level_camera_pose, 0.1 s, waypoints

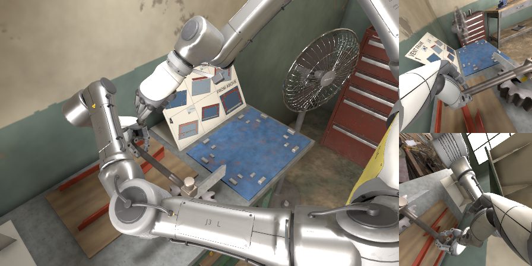R -121 473 577, -32 91 28, -66 0 -75, 31, tips 13 18 134, 16 83 135, 7 47 78, -11 44 70. L -179 659 630, 20 97 -17, -66 0 -75, 6, tips 16 -35 134, 17 -65 135, 7 -48 67, -11 -47 60. Base. Camera 834, 0 68 73, 100 0 0
R470618394468591528434500425031t500500500i500500500m500500500r500500500 L455665407520597483434500425006t500500500i500500500m500500500r500500500 B500500500

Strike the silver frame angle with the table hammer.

R490629377468591527434499425031t500499500m500500501r500500501 L455664408520597483435500424000t500461481i507539479m500500501 B500500499
